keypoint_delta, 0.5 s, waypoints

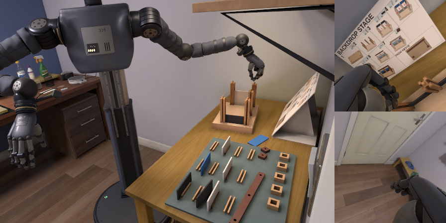R -467 412 640, 0 100 0, 12 0 -99, 96, tips 15 -12 123, 21 106 124, 4 106 125, -13 107 122, -28 104 102. L 453 425 1274, -7 98 20, -88 -16 44, 0, tips 15 -40 124, 23 -50 125, 6 -51 125, -10 -41 60, -22 -40 55. Base. Camera 664, -4 42 91, 100 9 0

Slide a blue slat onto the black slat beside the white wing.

R500500500 L500500500481497510517503492t500526504i500468504m498512475r500500502l500500501 B500500500
